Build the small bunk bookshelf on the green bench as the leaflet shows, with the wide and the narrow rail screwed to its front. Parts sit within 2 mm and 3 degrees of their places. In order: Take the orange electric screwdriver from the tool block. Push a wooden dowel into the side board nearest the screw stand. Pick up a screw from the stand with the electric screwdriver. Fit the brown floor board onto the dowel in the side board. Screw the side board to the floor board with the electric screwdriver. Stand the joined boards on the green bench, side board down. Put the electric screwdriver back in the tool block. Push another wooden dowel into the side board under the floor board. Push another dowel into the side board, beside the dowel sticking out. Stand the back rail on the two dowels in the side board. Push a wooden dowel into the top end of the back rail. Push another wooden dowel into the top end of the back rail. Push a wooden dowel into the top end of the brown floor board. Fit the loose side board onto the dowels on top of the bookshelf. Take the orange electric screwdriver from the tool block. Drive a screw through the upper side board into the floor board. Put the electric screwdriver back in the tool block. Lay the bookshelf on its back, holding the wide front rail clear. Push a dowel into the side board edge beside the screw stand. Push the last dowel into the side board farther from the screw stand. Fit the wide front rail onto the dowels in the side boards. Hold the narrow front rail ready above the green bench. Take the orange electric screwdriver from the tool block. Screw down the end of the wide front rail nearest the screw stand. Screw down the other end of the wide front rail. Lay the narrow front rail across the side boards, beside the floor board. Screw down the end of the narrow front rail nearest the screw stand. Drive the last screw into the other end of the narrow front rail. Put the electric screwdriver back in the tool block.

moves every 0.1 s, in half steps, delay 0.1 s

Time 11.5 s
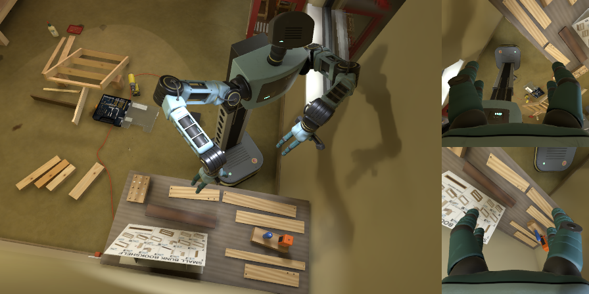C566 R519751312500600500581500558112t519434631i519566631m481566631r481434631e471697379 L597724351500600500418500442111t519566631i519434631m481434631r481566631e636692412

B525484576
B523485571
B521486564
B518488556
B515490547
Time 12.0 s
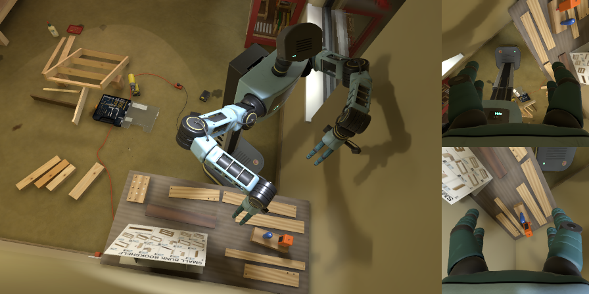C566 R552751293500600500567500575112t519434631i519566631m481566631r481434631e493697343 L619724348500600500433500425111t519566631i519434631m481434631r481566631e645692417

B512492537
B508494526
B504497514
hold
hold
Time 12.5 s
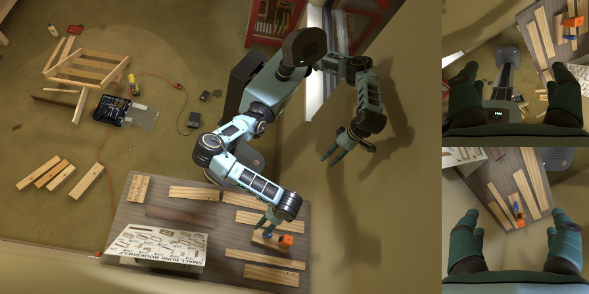C566 R565751288500600500560500580112t519434631i519566631m481566631r481434631e502697333 L627724348500600500440500420111t519566631i519434631m481434631r481566631e647692419

hold
hold
hold
R501500502500490500500t500506500i500494500m500494500r500506500
R498500505501478497500t500512500i500488500m500488500r500512500
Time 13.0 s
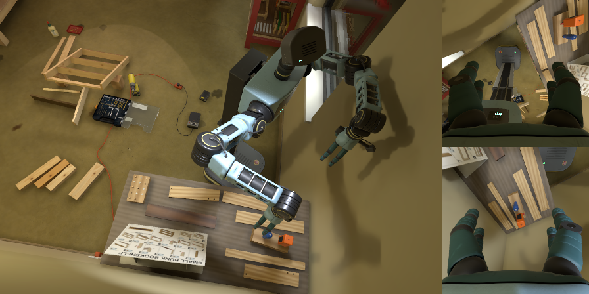C566 R565751288500600500559500581112t519436631i519564631m481564631r481436631e502697333 L627724348500600500440500420111t519566631i519434631m481434631r481566631e647692419

R497500508501466497500t500511500i500489500m500489500r500511500
R497500508500458496500t500511499i500489499m500489499r500511499
R499502507500454496500t500511500i500489500m500489500r500511500
R500506504500454496500t500506500i500494500m500494500r500506500
R502508504500454496500t500513500i500481500m500481500r500519500
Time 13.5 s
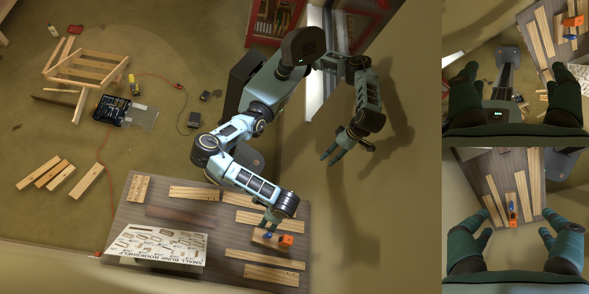C566 R564752288503600502530497595077t519454631i519547631m481547631r481453631e501700333 L627723348500600500440500420111t519566631i519434631m481434631r481566631e647692419

R502510504500454496500t500503500i500496500m500496500r500504500
R502510506498452496500t500510499i500486499m500486499r500514499
R502512506498452496500t500497500i500504500m500504500r500496500
R504514505498452496500i500504500m500504500r500496500
R506516504498454496500
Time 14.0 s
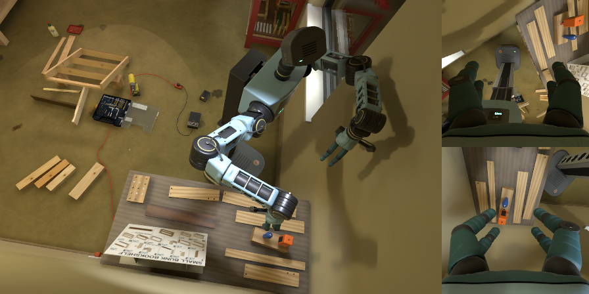C566 R565754289505600503498497600065t519459631i519540632m481540632r481460632e500703332 L627724348500600500440500420111t519566631i519434631m481434631r481566631e647692419

R506516504498454496500
R508518503498454496500
R508518503498452496500
R509520501497452497500
R509520501497454497500
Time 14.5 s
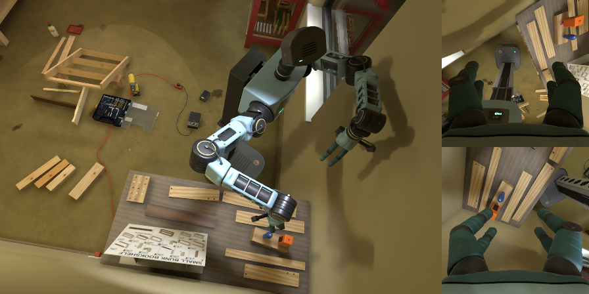C566 R567758288507600504463499593069t519457631i519542631m481542631r481458631e500706330 L627724348500600500440500420111t519566631i519434631m481434631r481566631e647692419

R510522503497454497500
R512522502497454497500
R512524502496452495500
R513526501496452495500
R513526499497454497500
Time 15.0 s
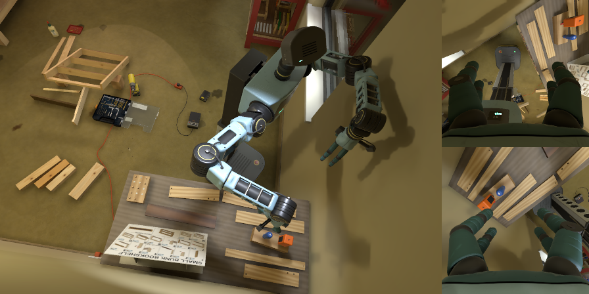C566 R569764288508600504433502574069t519457631i519542631m481542631r481458631e501709328 L627724348500600500440500420111t519566631i519434631m481434631r481566631e647692419

R514526498497454497500
R516526498497454497500
R516528498497454497500
R516528498495452498500
R516528498495452498500
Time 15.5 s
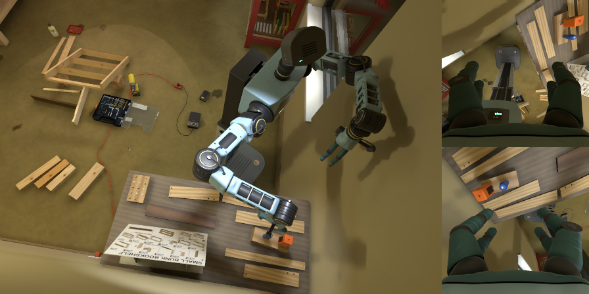C566 R573770287508600505412505547069t519457631i519542631m481542631r481458631e503713324 L627724348500600500440500420111t519566631i519434631m481434631r481566631e647692419

R518530497495452498500
R518530497495454498500
R520530496495454498500
R522528495495454498500
R522528495495454498500
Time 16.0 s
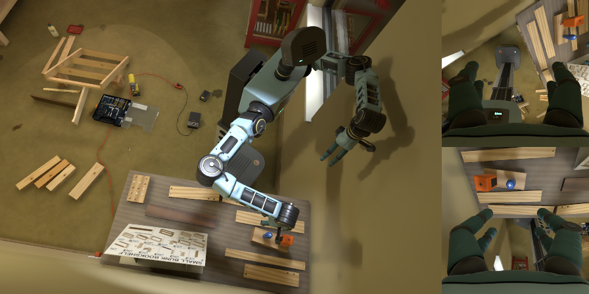C566 R577777285508600504401507513069t519457631i519542631m481542631r481458631e506719321 L627724348500600500440500420111t519566631i519434631m481434631r481566631e647692419

R521530494496454500500
R521530494496452500500
R523530493496452500500
R525528492495454498500
R525528492496454500500
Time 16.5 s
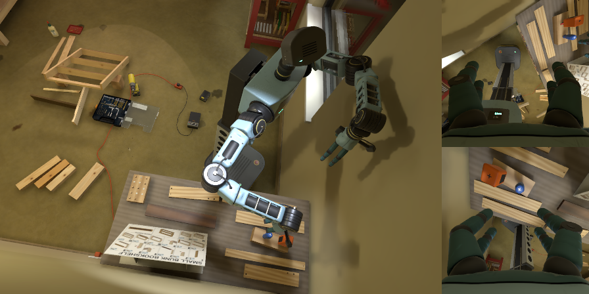C566 R583784283507600504404508474069t519457631i519542631m481542631r481458631e510727317 L627724348500600500440500420111t519566631i519434631m481434631r481566631e647692419

R525528492496454500500
R527528491496452500500
R526528489494452500500
R528526489494452500500
R528526489494454500500
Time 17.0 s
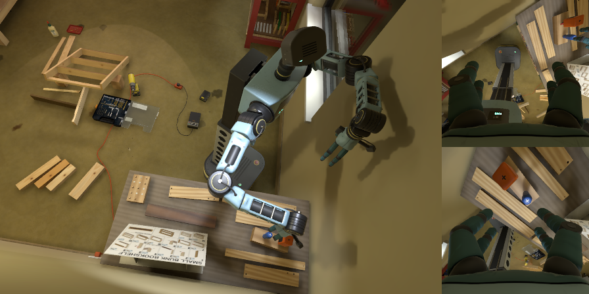C566 R588790280505600503417506445069t519457631i519542631m481542631r481458631e517736314 L627724348500600500440500420111t519566631i519434631m481434631r481566631e647692419

R528524489496454500500
R528524489496454502500
R529522486496454502500
R529522486494454502500
R531522485494452502500
